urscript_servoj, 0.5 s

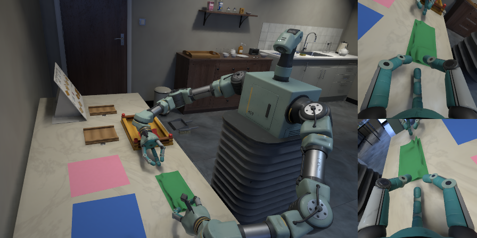R joints 56 42 -69 76 151 -74 80, 521 -116 45, -7 89 -46, 59 -33 -73, 28, tips 0 -22 146, 19 11 146, -19 11 146. L joints 52 42 -57 65 154 -94 83, 527 179 43, -11 -88 -46, -60 -31 74, 27, tips 0 22 147, 18 -11 146, -19 -11 146. Torso joints 340. Base. Camera 867 716 693, -42 -80 -43, -90 42 9
servoj([0.9716, 0.7379, -1.1972, 1.3290, 2.6317, -1.2857, 1.4024]) # right
rq_move(206) # right
set_thumb([0.000, -0.022, 0.146]) # right
set_index([0.019, 0.011, 0.146]) # right
set_middle([-0.019, 0.011, 0.146]) # right
servoj([0.9092, 0.7279, -0.9881, 1.1429, 2.6836, -1.6358, 1.4495]) # left
rq_move(206) # left
set_thumb([0.000, 0.022, 0.147]) # left
set_index([0.018, -0.011, 0.146]) # left
set_middle([-0.019, -0.011, 0.146]) # left
set_torso([0.340])
set_base([0.000, 0.000, 0.0000])

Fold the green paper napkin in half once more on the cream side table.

servoj([0.9935, 0.9472, -1.1832, 1.8684, 2.1419, -1.0584, 1.3740]) # right
rq_move(165) # right
set_thumb([0.000, -0.033, 0.146]) # right
set_index([0.029, 0.017, 0.146]) # right
set_middle([-0.029, 0.016, 0.146]) # right
servoj([1.1545, 0.7445, -1.2050, 1.6294, 2.1795, -1.5454, 1.9108]) # left
rq_move(148) # left
set_thumb([0.000, 0.038, 0.147]) # left
set_index([0.032, -0.019, 0.146]) # left
set_middle([-0.033, -0.019, 0.146]) # left
set_base([0.000, 0.000, 0.0002])
